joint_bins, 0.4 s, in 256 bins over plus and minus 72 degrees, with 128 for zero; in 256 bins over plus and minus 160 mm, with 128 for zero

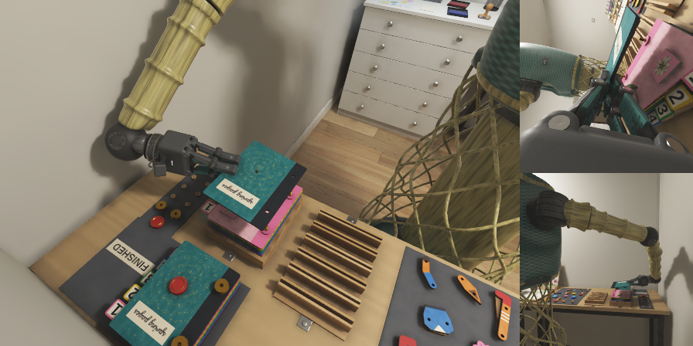R joints 81 25 45 54 -2 -108 -47, 705 -183 952, -81 58 -11, 7 -10 -99, 3. Torso joints 845. Base. Camera 834 220 1375, -31 -62 -72, -91 42 3

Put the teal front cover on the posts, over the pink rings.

121 124 128 119 128 126 124 0 128 128 128 128
